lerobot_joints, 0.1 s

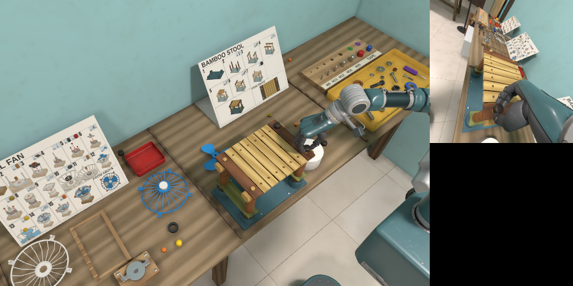R joints 84 63 -76 125 92 -61 1, 441 -97 242, 0 0 -100, 49 87 0, 17, tips 15 30 124, 24 62 125, 6 62 125, -10 43 56, -22 42 51. Torso joints 704. Base. Camera 77 578 1181, 48 -37 -80, -61 -79 0
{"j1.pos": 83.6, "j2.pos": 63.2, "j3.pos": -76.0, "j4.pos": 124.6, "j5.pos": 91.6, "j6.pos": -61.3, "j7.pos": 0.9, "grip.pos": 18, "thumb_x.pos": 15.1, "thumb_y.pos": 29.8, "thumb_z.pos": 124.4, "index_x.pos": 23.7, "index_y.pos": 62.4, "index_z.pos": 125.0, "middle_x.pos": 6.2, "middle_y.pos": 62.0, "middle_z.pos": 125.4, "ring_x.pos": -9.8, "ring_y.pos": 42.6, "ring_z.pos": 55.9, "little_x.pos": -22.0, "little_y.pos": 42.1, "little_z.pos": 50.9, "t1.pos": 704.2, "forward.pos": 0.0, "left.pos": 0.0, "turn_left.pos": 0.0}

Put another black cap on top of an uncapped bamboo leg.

{"j1.pos": 83.6, "j2.pos": 63.3, "j3.pos": -76.0, "j4.pos": 124.7, "j5.pos": 91.6, "j6.pos": -61.3, "j7.pos": 1.0, "grip.pos": 2, "thumb_x.pos": 15.1, "thumb_y.pos": 40.8, "thumb_z.pos": 121.4, "index_x.pos": 22.7, "index_y.pos": 56.8, "index_z.pos": 123.4, "middle_x.pos": 5.9, "middle_y.pos": 57.6, "middle_z.pos": 124.0, "ring_x.pos": -9.9, "ring_y.pos": 42.8, "ring_z.pos": 55.9, "little_x.pos": -21.7, "little_y.pos": 42.2, "little_z.pos": 50.9, "t1.pos": 704.3, "forward.pos": 0.0, "left.pos": 0.0, "turn_left.pos": 0.0}
